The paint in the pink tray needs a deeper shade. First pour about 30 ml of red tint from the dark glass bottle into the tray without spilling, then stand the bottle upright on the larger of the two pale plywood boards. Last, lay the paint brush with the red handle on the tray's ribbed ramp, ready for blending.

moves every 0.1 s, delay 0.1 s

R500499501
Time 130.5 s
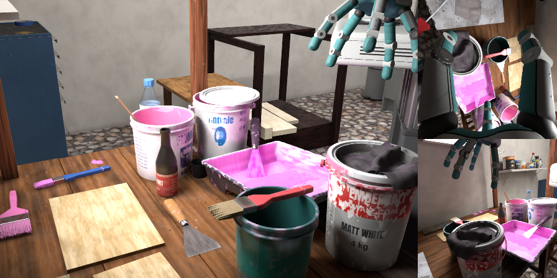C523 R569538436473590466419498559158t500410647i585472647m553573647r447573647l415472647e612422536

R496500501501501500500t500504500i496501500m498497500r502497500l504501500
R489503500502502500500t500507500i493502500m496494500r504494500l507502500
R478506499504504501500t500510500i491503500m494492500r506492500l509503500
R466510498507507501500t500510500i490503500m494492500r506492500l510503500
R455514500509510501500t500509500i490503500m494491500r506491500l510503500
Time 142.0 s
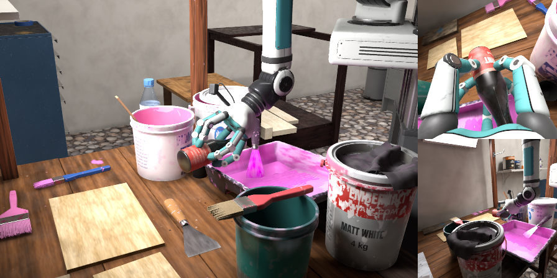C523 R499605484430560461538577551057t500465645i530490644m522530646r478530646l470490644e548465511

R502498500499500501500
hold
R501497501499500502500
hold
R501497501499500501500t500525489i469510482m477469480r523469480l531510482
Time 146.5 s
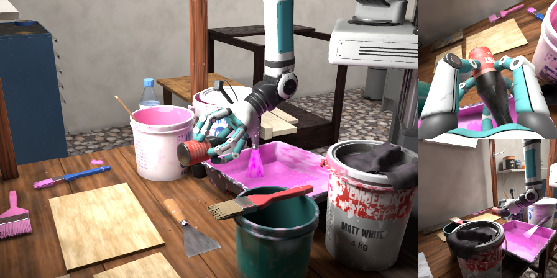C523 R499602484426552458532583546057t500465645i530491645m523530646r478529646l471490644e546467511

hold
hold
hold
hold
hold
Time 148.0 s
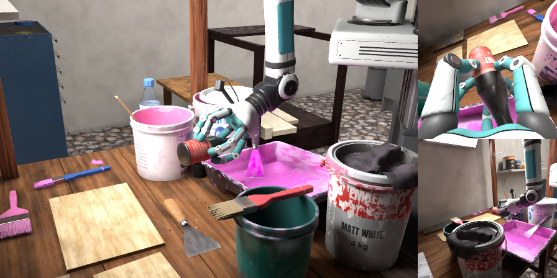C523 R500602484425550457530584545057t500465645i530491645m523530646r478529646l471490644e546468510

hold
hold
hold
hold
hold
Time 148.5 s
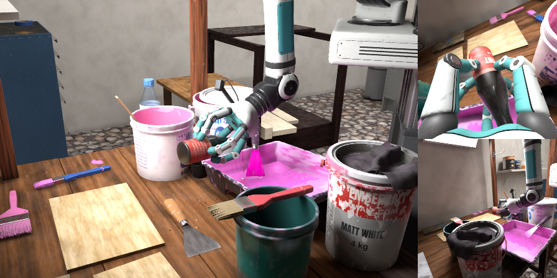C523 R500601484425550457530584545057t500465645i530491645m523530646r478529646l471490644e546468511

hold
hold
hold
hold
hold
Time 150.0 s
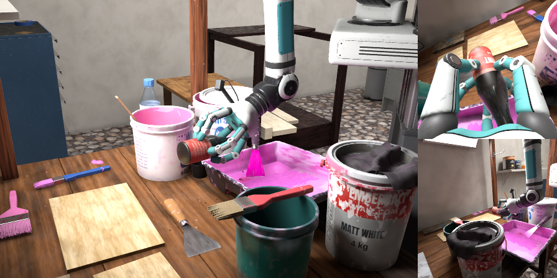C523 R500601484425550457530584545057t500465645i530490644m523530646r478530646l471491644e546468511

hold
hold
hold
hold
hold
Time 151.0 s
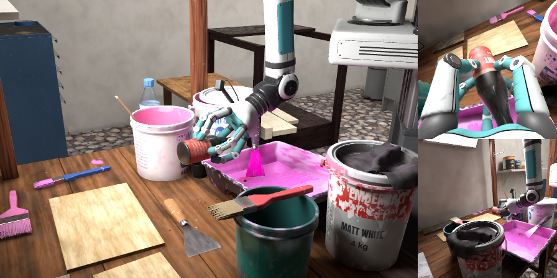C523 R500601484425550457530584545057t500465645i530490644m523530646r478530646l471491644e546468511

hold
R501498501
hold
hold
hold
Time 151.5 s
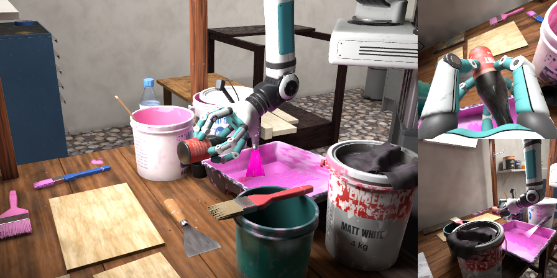C523 R500601484424549457530584545057t500465645i530490644m523530646r478530646l471491644e546468510

Ri468509481r524470479l530509482
hold
hold
hold
hold
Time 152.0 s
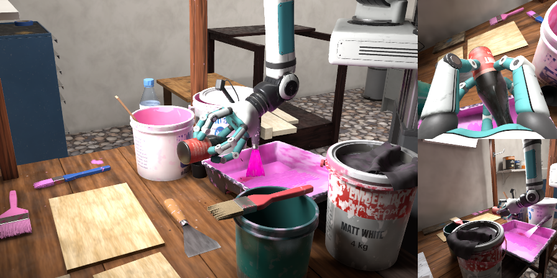C523 R500601484424549457530584545057t500465645i530491644m523530646r478530646l471490644e546468510

hold
hold
hold
hold
R501498501499500501500
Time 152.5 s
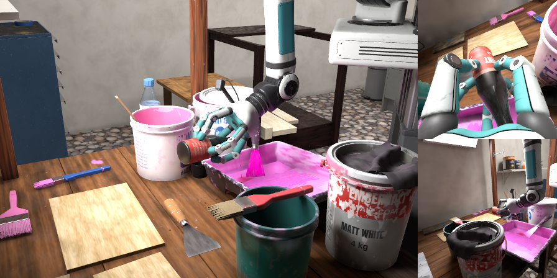C523 R500601484424549457529584545057t500465645i530491644m523530646r478530646l471490644e546468510

hold
hold
hold
hold
hold
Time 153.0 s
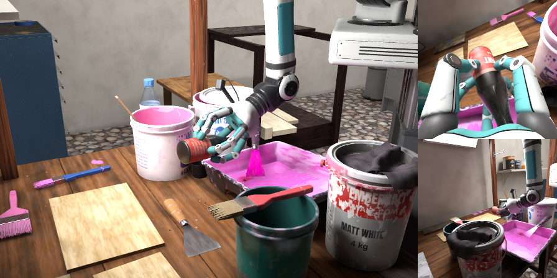C523 R500601484424548456529585544057t500465645i530491644m523530646r478530646l471490644e546469510

hold
hold
hold
hold
hold
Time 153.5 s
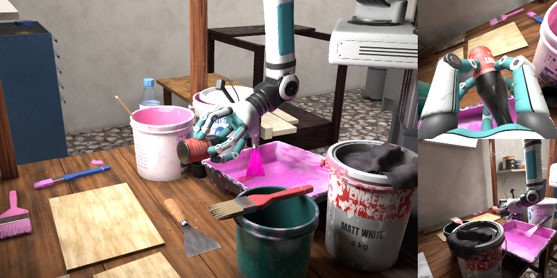C523 R500601484424548456529585544057t500465645i530491644m523530646r478530646l471490644e546469510

hold
hold
hold
hold
hold
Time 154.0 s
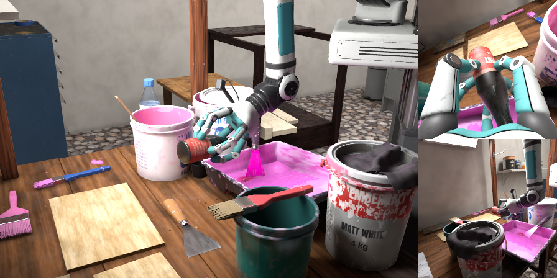C523 R500601484424548456529585544057t500465645i530491644m523530646r478530646l471490644e546469510

hold
hold
hold
hold
hold
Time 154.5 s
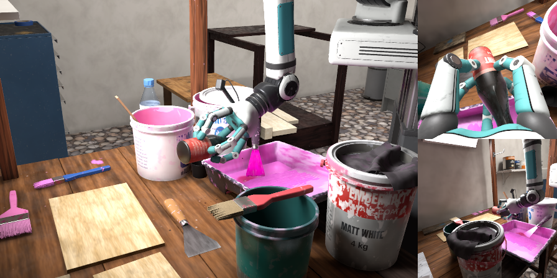C523 R500601484424548456529585544057t500465645i530491644m523530646r478530646l471490644e546469510

hold
R501501500502500497500
R501505500504500494500
R501506500505500493500
R501506500505500493500
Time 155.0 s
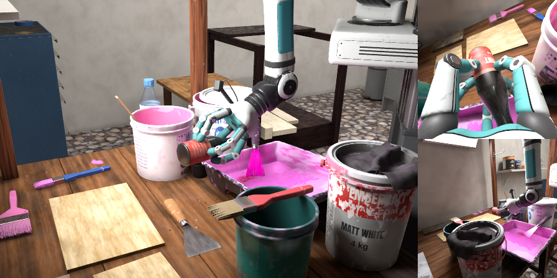C523 R499602484426553458533582547057t500465645i530491644m523530646r478529646l471490644e547467511

R501503500504500496500
hold
R501498501500500500500
hold
hold
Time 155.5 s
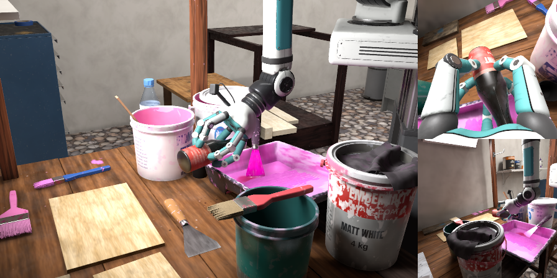C523 R500605484430560461538577551057t500465645i530491644m523530646r478529646l471490644e548465511

hold
hold
hold
hold
hold
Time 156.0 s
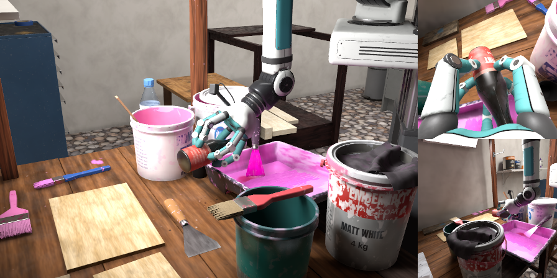C523 R499605484430560461538577551057t500465645i530491644m523530646r478529646l471490644e548465511

hold
hold
hold
hold
R502497501499500501500
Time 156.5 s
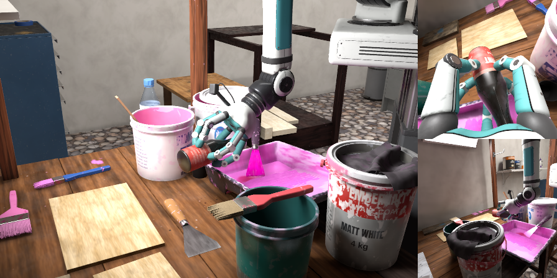C523 R499605484430560461538577551057t500465645i530491644m523530646r478529646l471490644e548465511

R502495501498500503500
R501494501497500504500
R501494501497500504500
R502495501497500504500
R502495501497500504500
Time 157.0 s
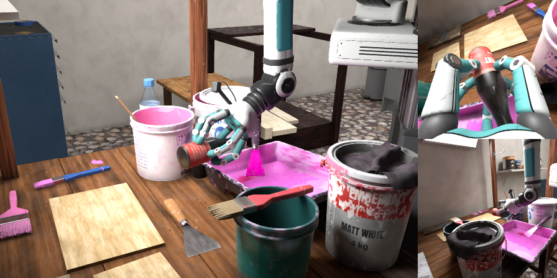C523 R499603484427555459534581548057t500465645i530491644m523530646r478529646l471490644e547466511

R502496501498500503500
R502496501498500503500
hold
R501497501499500502500
hold
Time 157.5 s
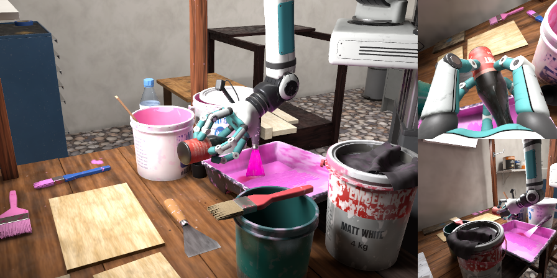C523 R500601484425549457530584545057t500465645i530491644m523530646r478529646l471490644e546468510

R501497501499500501500t500525488i468509482m475470479r525470479l530510483
R501497500499500501500
R502497501499500501500
R502498501
R501499501
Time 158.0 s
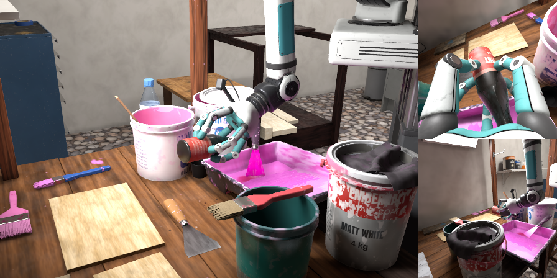C523 R500600484424547456528586543057t500465645i530491645m522530646r478530646l471490644e546469510

R501498500500500501500
hold
hold
hold
hold
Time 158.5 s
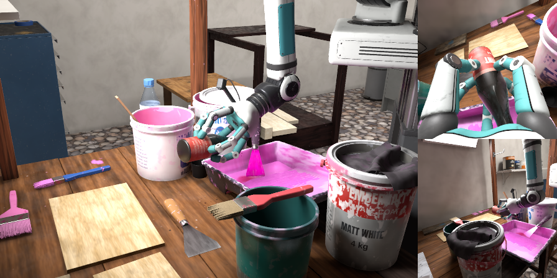C523 R500600484423547456528586543057t500465645i530491645m522530646r478530646l471490644e546469510

hold
hold
hold
hold
hold
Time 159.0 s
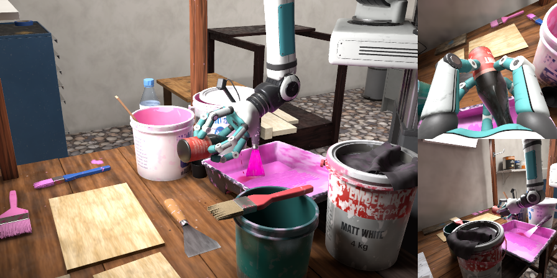C523 R500600484423547456528586543057t500465645i530491645m522530646r478530646l471490644e546469510

hold
hold
hold
hold
hold
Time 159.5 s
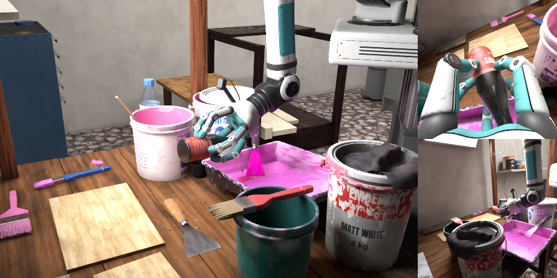C523 R500600484423547456528586543057t500465645i530491645m522530646r478530646l471490644e546469510

hold
hold
hold
hold
hold
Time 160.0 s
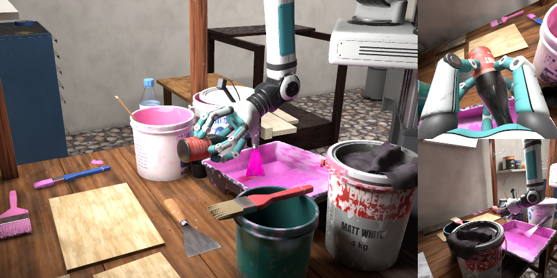C523 R500600484423547456528586543057t500465645i530491645m522530646r478530646l471490644e546469510

hold
hold
hold
hold
hold
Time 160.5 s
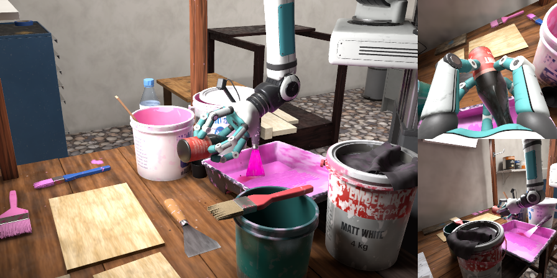C523 R500600484423547456528586543057t500465645i530491645m522530646r478530646l471490644e546469510

R500502501502500497500
R500505500504500494500
R500506500505500493500
R501506500505500493500
hold
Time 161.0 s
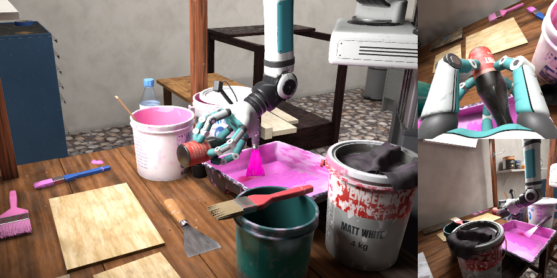C523 R499603484427554459533581547057t500465645i530491645m522530646r478530646l471490644e547467511

hold
hold
R501498501500500500500
hold
hold
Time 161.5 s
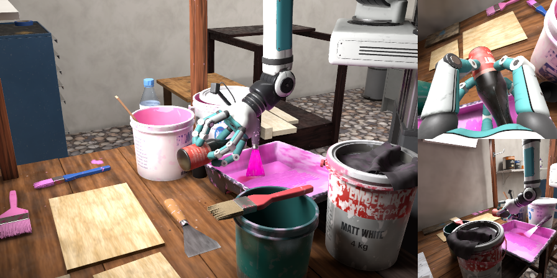C523 R499604484429558460536579550057t500465645i530491645m522530646r478530646l471490644e547466511

hold
hold
hold
hold
hold
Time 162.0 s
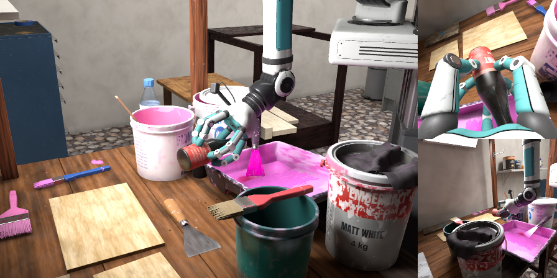C523 R499604484429558460536579550057t500465645i530491645m522530646r478530646l471490644e547466511

hold
hold
hold
R502501501502500498500
R501502501504500496500
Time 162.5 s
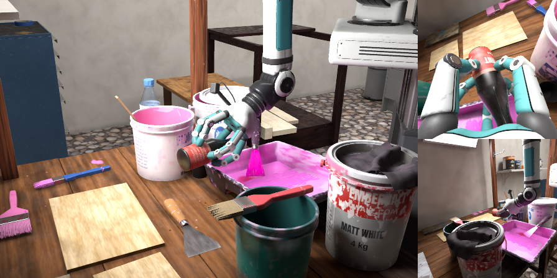C523 R499604484429558460537579550057t500465645i530491645m522530646r478530646l471490644e548466511

R500501500506500493500
R500500502508501489500
R501496503511501487500
R502492502512499486500
R502490498512496487500
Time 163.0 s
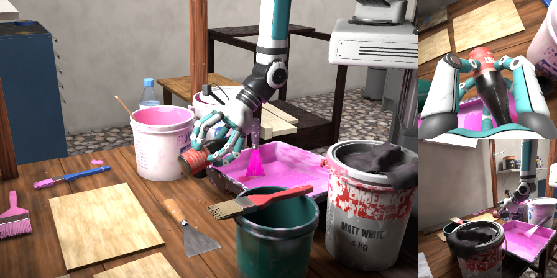C523 R500605484441575471550562561057t500465645i530491645m522530646r478530646l471490644e554456512

R500490495511493489500
R495491489510488494500
R491493484509483498500
R488496482508480501500
R485498482508479503500
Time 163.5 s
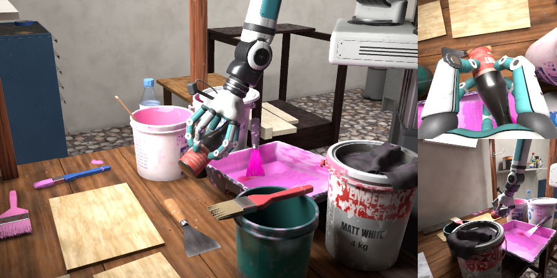C523 R498602480456587477544543579057t500465645i530491645m522530646r478530646l471490644e557452513

R485499484509478504500
R486499484509478504500
R486499485509478504500
R485500487510479504500
R485500489510479505500
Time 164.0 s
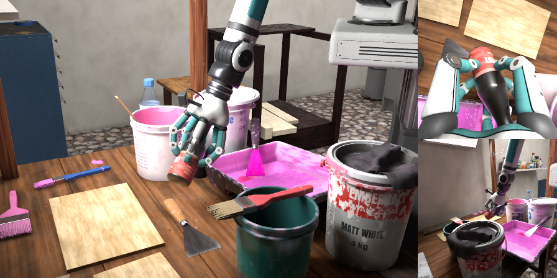C523 R490602471461588475506530595057t500465645i530491645m522530646r478529646l471490644e555456511

R485500489510479505500
R485500490510479505500
R484501492511480505500
R484502494512480505500
R482501494512480506500
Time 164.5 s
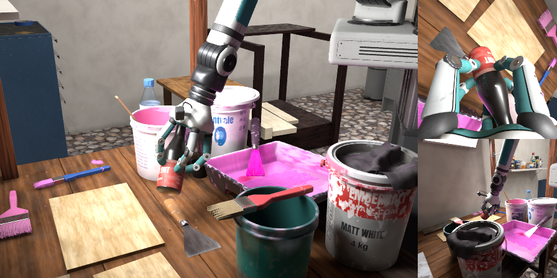C523 R481604465463590478466509594057t500465645i530491645m522530646r478529646l471490644e552462508

R482500494512480506500
R482500494512481506500
R483501496513481505500m476469479r526471479l529511483
R482501497513481505500
R481501497513481506500
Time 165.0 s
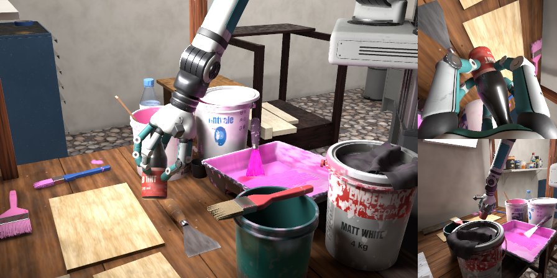C523 R471606462461591485434484574057t500465645i530491645m522530646r478529646l471490644e549468505

R479501498514482507500
R479500498514482507500
R480499499515482506500
R479498499515483506500
R479498499515484506500
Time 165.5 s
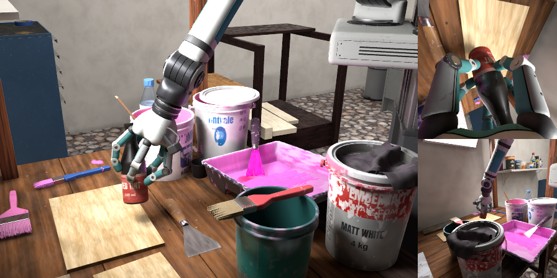C523 R458607460454589495416458536057t500465645i530490645m523529646r478530646l471491644e546478502

R481501500514485506500
R483505500512488506500
R489511501509491504500
R493515500505494503500
R498517500
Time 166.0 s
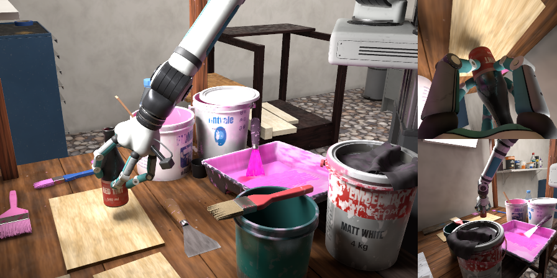C523 R448611460447585503416447506057t500465645i530490645m523529646r478530646l471491644e543489500

R501516501501500501500
R502512501
R501507501
R502504501
R502502501
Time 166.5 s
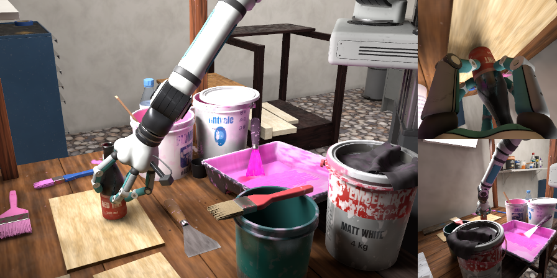C523 R447618460446584504416446504057t500465645i530490645m523529646r478530646l471491644e543494499

hold
hold
hold
Rt500515494i480506491m484480490r516480490l519506491
Rt500503499i496501499m497496499r503496499l504501499
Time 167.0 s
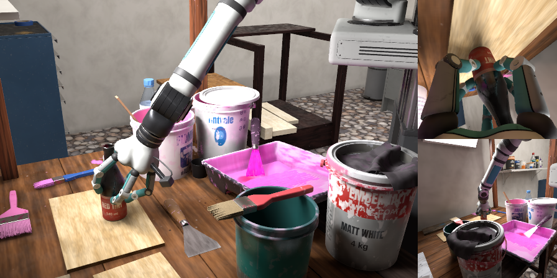C523 R448619460446584503416445504057t500465645i530491645m523530646r478530646l471491644e543494499

Rt500499500i500500501m500500501r500500501l499500500
Ri500499500m500500499r500501500
Rt500499500i500499500m500500499
R501501501t500499500i500499499m500500499r500500499l500499500
Rt500496500i503499499m502502500r499502499l497498500
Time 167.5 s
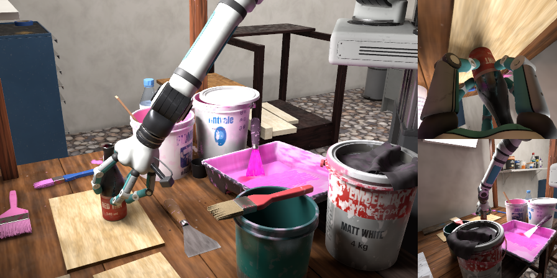C523 R448619460446584503416445504062t500463645i532490645m524532646r476532647l468491645e543495499

Rt500490501i511496500m504506500r496506499l488495501
Rt500488501i515495501m505508500r495508500l485495501
Rt500492501i510496501m503505500r496505500l489496501
Rt500498501i505498501m501502500r498502501
hold
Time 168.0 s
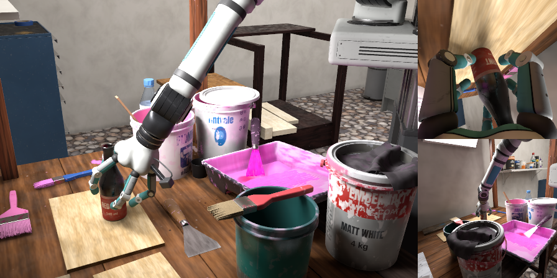C523 R448619460446584503416445504080t500452646i545486646m529539646r472539646l456486646e542495499

R502498500t500497500i504499500m502503500r498503500l496499500
R503497500t500493500i507498500m504506500r496506500l493498500
R504495501t500489500i510497501m505509500r494508500l490497501
R506492501t500489500i511496500m506510500r494509500l489496500
R508489500t500488500i511496500m507510500r493510500l488496500
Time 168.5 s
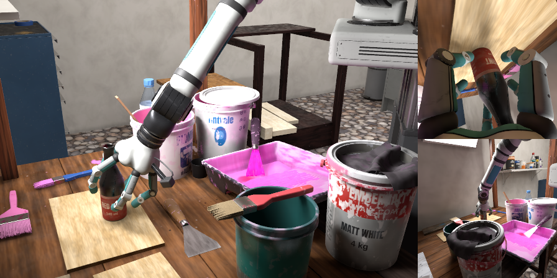C523 R448619460446584503416445504092t500446647i551484646m532543647r468544647l449483646e543494499

R510485500t500490500i510496500m507509500r494509500l490497500
R511480500t500499500i501500500m501500500r500501500l499500500
R512474500t500500499i501500500m501500500r500501500l499500500
R513469500t500498500i503499500m501502500r498502500l497499500
R514463500t500492500i507498500m504506500r495506500l493498500
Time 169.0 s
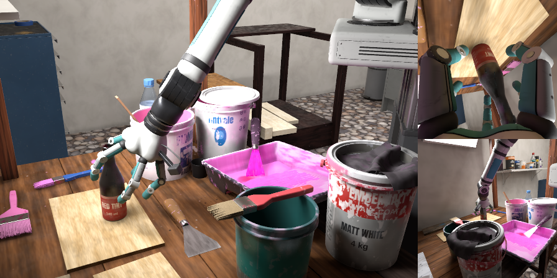C523 R453608460445584503416445504112t500436646i561480647m538552647r463552647l439480646e547480499

R514459500t500498501i502499500m501502500r499501500l498499500
R512455500t500497500i503499500m502502500r498502500l497499500
R511455500t500496500i504498500m503504500r497504500l496499500
R509459500t500492500i508497500m505507500r495507500l492497500
R507466501t500490500i510497500m506509500r494509500l490497500
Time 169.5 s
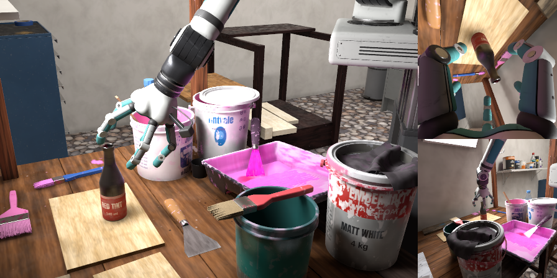C523 R459588459445584503416445504124t500430647i567478647m541556647r459556647l433478647e553465502

R505475501t500489500i511497500m507509500r493509500l489496500
R504485501t500490500i511497500m507509500r493510500l489496500
Rt500492501i510497500m506508500r494508500l490497500
R501497500t500495500
Rt500496500r499502500
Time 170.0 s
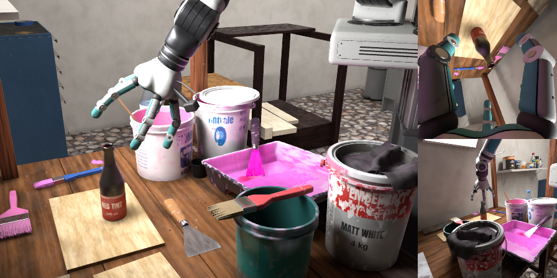C523 R461577459446584503416445504158t500414647i583473647m552571647r448571647l417473647e558458504

Rt500498499
Ri500500499l499500500
Ri506498497l493498497
Ri513495493l487496493
Ri518494490l479493486
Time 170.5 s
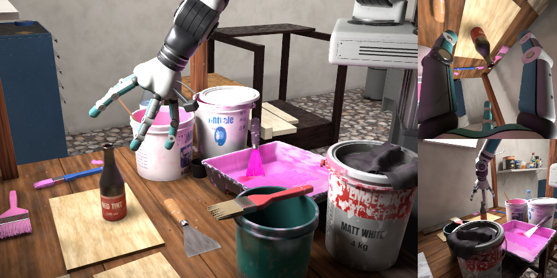C523 R461577459446584503416446504158t500410646i587472646m553573647r447573647l412472646e558458504

Ri517494489l483494489
Ri514496490l486495489
Ri511497491l492497493
hold
hold
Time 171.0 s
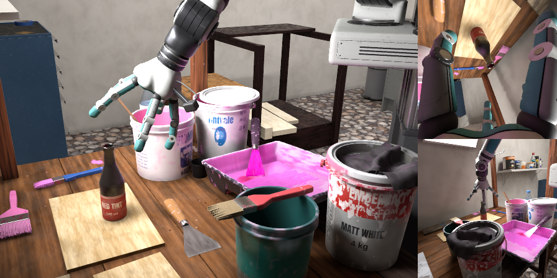C523 R461577459446584503416446504158t500410646i611464631m553573647r447573647l389464631e558458504

R504499499501497499500t500503500m498498500r502498500
R508499497503494498500t500506500m496495500r504495500
R513500494505491497500t500509500m494493499r505493499
R517501491507487495500t500510500m494492499r506492499
R521501489509483494500t500510500m494492499r506491499
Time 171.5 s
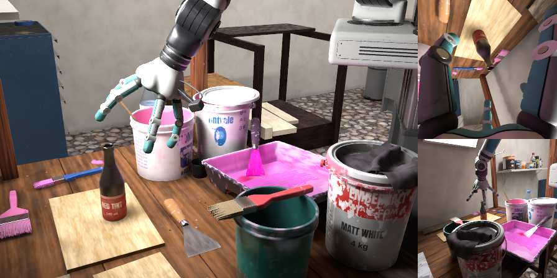C523 R464577458448585503415448495151t500416647i613464629m549568647r451568647l388463629e558457504

R524501487510480493500t500508500m494492500r506491500
R527501486509479492500t500506500m494491500r506491500
R527500485508479492500t500505500m493491500r506491500
R527500485508478493500t500506500m493490500r507491500
R528500485507477493500t500507500m493490500r507491500
